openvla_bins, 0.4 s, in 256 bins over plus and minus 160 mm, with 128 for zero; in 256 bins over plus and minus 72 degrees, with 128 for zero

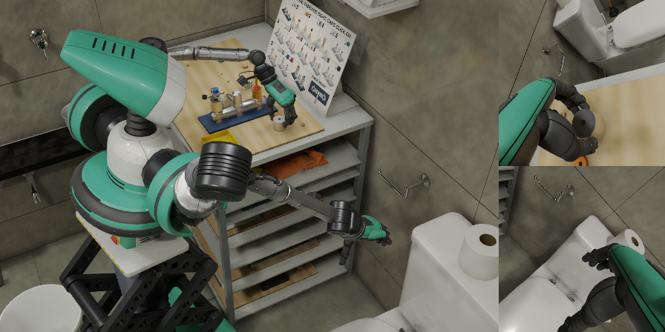R 272 204 1428, 3 75 67, 77 -44 45, 96, tips 15 -12 123, 21 106 124, 4 106 125, -13 107 122, -28 104 102. L 102 -151 1909, 3 75 67, -79 -39 47, 39, tips 15 -17 125, 24 -71 126, 6 -70 125, -10 -43 56, -22 -42 51. Base. Camera 2045, -4 -75 -67

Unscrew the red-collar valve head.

128 128 128 128 128 128 255 128 128 128 128 128 128 128 128 128 128 128 128 128 128 128 127 112 114 128 128 128 124 128 129 128 128 123 128 128 123 128 128 130 133 128 130 132 128 128 128
